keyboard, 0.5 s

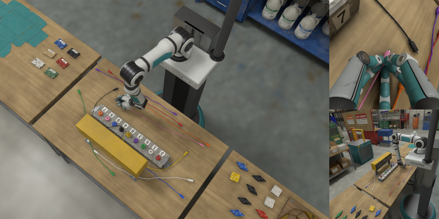R -190 1948 970, -57 72 39, 72 21 66, 8, tips 0 -12 145, 9 -3 144, 7 9 144, -5 11 145, -10 -6 145. Base. Camera 1965, 5 90 42, 100 -6 0

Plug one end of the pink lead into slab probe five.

> r25 x8 middle -1 -1 1 ring 0 -1 0 little 0 0 1
